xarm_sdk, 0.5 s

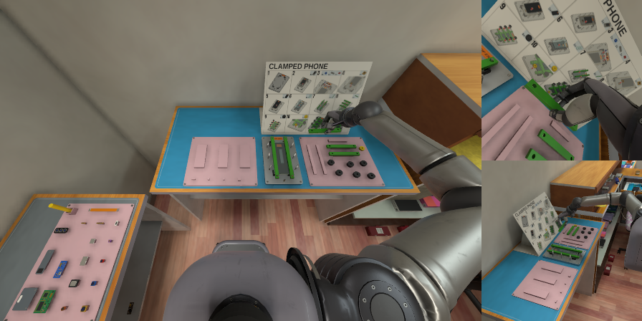R 570 -350 101, 1 1 -100, 100 -1 1, 11, tips 12 26 104, 20 49 106, 5 50 105, -9 36 47. Base. Head 0 59. Camera 118 -3 603, 52 0 -86, 0 -100 0
arm.set_servo_cartesian([569.9, -349.8, 101.4, 179.5, -0.3, 89.5])
arm.set_gripper_position(116)
arm.move_thumb(11.7, 26.3, 104.1)
arm.move_index(19.7, 49.5, 105.6)
arm.move_middle(4.7, 50.4, 105.0)
arm.move_ring(-9.1, 35.9, 47.2)
base.move(0.0, 0.0, 0.0)
head.move(0.1, 59.0)

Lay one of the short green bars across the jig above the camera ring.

arm.set_servo_cartesian([550.1, -218.5, 102.0, 179.0, -1.4, 88.9])
arm.set_gripper_position(0)
arm.move_thumb(13.5, 42.4, 98.9)
arm.move_index(18.2, 41.0, 102.5)
arm.move_middle(4.9, 44.2, 102.3)
arm.move_ring(-9.1, 36.0, 47.2)
base.move(-0.2, 0.2, 0.0)
